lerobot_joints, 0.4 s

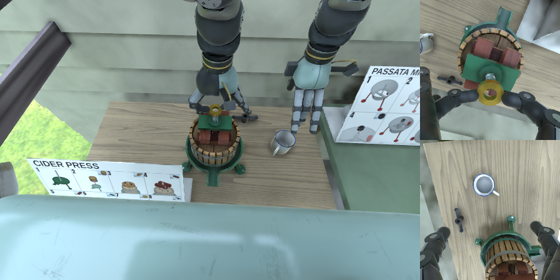R joints 135 36 -129 118 -71 27 -16, 465 -227 305, -3 -8 -100, -100 1 3, 118, tips 0 -69 145, 23 102 129, 0 67 147, -23 103 129. L joints 125 12 -107 114 -68 28 117, 421 3 314, 0 0 -100, -26 97 0, 28, tips 0 24 129, 23 -89 140, 0 -22 130, -23 -81 144. Torso joints 709. Base. Camera 119 2 697, 48 2 -88, 5 -100 0
{"right_j1.pos": 134.8, "right_j2.pos": 35.7, "right_j3.pos": -128.6, "right_j4.pos": 117.6, "right_j5.pos": -70.6, "right_j6.pos": 27.1, "right_j7.pos": -16.3, "right_grip.pos": 93, "right_thumb_x.pos": 0.0, "right_thumb_y.pos": -68.8, "right_thumb_z.pos": 145.0, "right_index_x.pos": 23.0, "right_index_y.pos": 102.5, "right_index_z.pos": 129.1, "right_middle_x.pos": 0.0, "right_middle_y.pos": 66.8, "right_middle_z.pos": 146.7, "right_ring_x.pos": -23.0, "right_ring_y.pos": 102.9, "right_ring_z.pos": 128.9, "left_j1.pos": 125.2, "left_j2.pos": 12.3, "left_j3.pos": -106.6, "left_j4.pos": 113.7, "left_j5.pos": -68.1, "left_j6.pos": 27.8, "left_j7.pos": 116.6, "left_grip.pos": 22, "left_thumb_x.pos": 0.0, "left_thumb_y.pos": 24.1, "left_thumb_z.pos": 128.6, "left_index_x.pos": 23.0, "left_index_y.pos": -88.7, "left_index_z.pos": 140.2, "left_middle_x.pos": 0.0, "left_middle_y.pos": -21.8, "left_middle_z.pos": 130.1, "left_ring_x.pos": -23.0, "left_ring_y.pos": -81.0, "left_ring_z.pos": 144.1, "t1.pos": 708.7, "forward.pos": 0.0, "left.pos": 0.0, "turn_left.pos": 0.0}

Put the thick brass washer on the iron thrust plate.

{"right_j1.pos": 134.8, "right_j2.pos": 35.7, "right_j3.pos": -128.6, "right_j4.pos": 117.5, "right_j5.pos": -70.6, "right_j6.pos": 27.1, "right_j7.pos": -16.3, "right_grip.pos": 93, "right_thumb_x.pos": 0.0, "right_thumb_y.pos": -68.9, "right_thumb_z.pos": 145.0, "right_index_x.pos": 23.0, "right_index_y.pos": 102.7, "right_index_z.pos": 128.8, "right_middle_x.pos": 0.0, "right_middle_y.pos": 66.9, "right_middle_z.pos": 146.5, "right_ring_x.pos": -23.0, "right_ring_y.pos": 103.2, "right_ring_z.pos": 129.3, "left_j1.pos": 123.3, "left_j2.pos": 11.9, "left_j3.pos": -107.0, "left_j4.pos": 114.5, "left_j5.pos": -67.4, "left_j6.pos": 25.5, "left_j7.pos": 117.8, "left_grip.pos": 10, "left_thumb_x.pos": 0.0, "left_thumb_y.pos": 12.6, "left_thumb_z.pos": 123.2, "left_index_x.pos": 23.0, "left_index_y.pos": -89.2, "left_index_z.pos": 140.0, "left_middle_x.pos": 0.0, "left_middle_y.pos": -4.6, "left_middle_z.pos": 121.6, "left_ring_x.pos": -23.0, "left_ring_y.pos": -80.7, "left_ring_z.pos": 144.3, "t1.pos": 708.7, "forward.pos": -0.1, "left.pos": 0.1, "turn_left.pos": 0.0}
